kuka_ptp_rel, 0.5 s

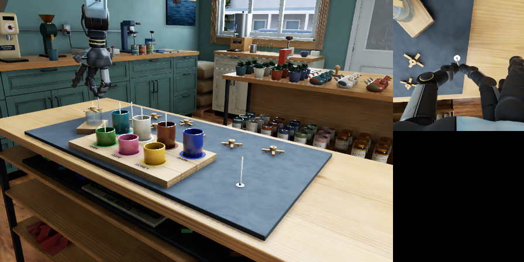R joints -1 53 40 87 145 -49 141, 735 366 116, 0 10 -99, 1 99 10, 0, tips 0 -11 176, 30 115 165, 0 11 178, -30 114 165. Torso joints 574. Camera -6 -642 365, 77 54 -32, 58 -81 3

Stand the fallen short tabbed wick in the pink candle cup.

PTP_REL {A1 9.99, A2 -9.75, A3 3.98, A4 11.44, A5 3.23, A6 0.88, A7 -3.62}
SET_index({index_x 0.0, index_y -1.8, index_z 1.5})
SET_ring({ring_x 0.0, ring_y -1.0, ring_z 1.3})
